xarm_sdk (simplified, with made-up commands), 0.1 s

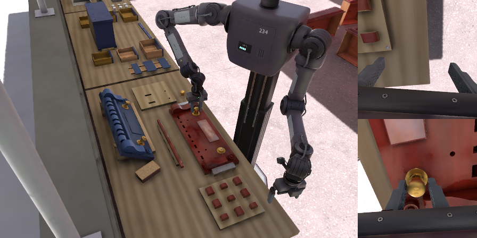R 146 -260 55, 0 0 -100, 82 -58 0, 37. L 416 378 98, 0 0 -100, -77 64 0, 110. Base. Camera 1194 425 1137, -58 -45 -68, -62 79 1
right.set_servo_cartesian([145.6, -259.6, 55.4, 179.9, 0.1, 54.6])
right.set_gripper_position(285)
left.set_servo_cartesian([415.8, 378.3, 98.1, -180.0, -0.1, -130.0])
left.set_gripper_position(850)
base.move(0.0, 0.0, 0.0)

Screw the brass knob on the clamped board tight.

right.set_servo_cartesian([145.6, -259.7, 54.9, 180.0, 0.1, 60.1])
left.set_servo_cartesian([415.9, 378.2, 98.2, -179.9, -0.2, -130.0])
base.move(-0.1, -0.1, 0.0)
